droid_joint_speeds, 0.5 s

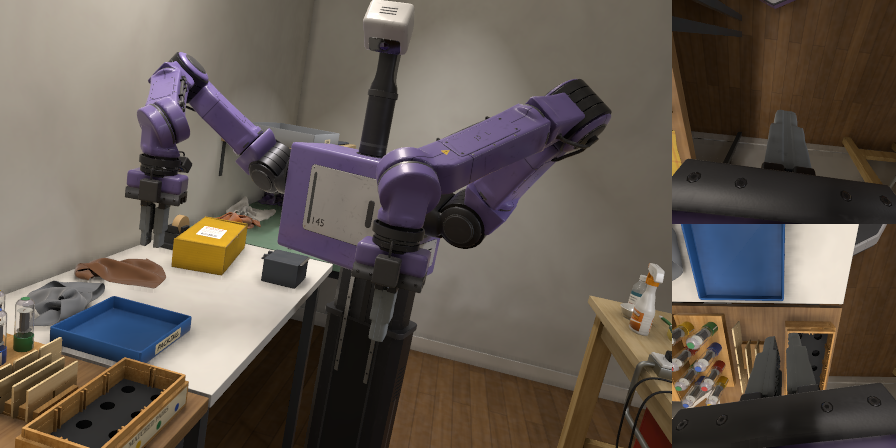R joints 144 41 42 111 -31 -87 43, 461 -200 263, 0 0 -100, -50 87 0, 12. L joints 160 34 17 112 -22 -75 66, 461 270 262, 0 0 -100, -26 96 0, 0. Torso joints 765. Base. Camera 1107 541 554, -85 -48 -22, -52 84 17

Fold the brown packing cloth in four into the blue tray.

[0.01, 0.00, 0.00, 0.01, 0.00, 0.00, 0.00, 0.87, 0.00, 0.01, 0.00, 0.01, 0.00, 0.00, -0.01, 0.97, 0.000, 0.009, -0.001, -0.266]
